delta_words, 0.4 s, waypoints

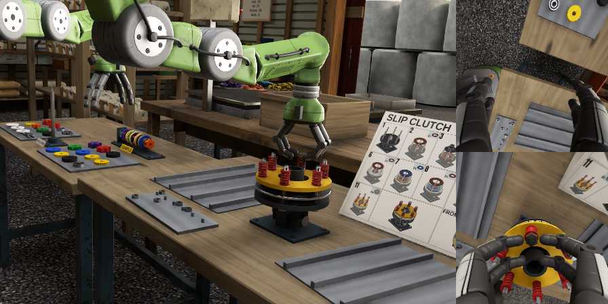R 188 274 1176, 0 100 0, 90 0 -44, 22, tips 18 -19 131, 18 19 131, -18 19 131, -18 -18 131. L -358 215 1568, 0 100 0, 56 0 83, 126, tips 19 74 147, 18 -74 147, -18 -74 146, -18 74 147. Base. Camera 1250, 1 22 98, 100 -6 0

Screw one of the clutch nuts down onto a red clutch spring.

R left 2 up 1 away 2 cw 10 close 17t500509496i500486494m500487494r500514493 L right 0t500499501i500501500m500500500r500501499 B500500500
